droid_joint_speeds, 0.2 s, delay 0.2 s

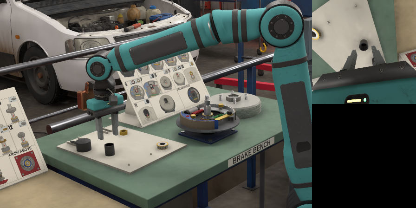R joints -19 5 103 0 72 41, 660 204 882, 0 0 -100, 37 93 0, 45. Camera -313 1446 1466, 51 -81 -30, -85 -52 -5

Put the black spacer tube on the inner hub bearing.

[0.00, 0.00, 0.00, 0.00, 0.00, 0.00, 0.59]
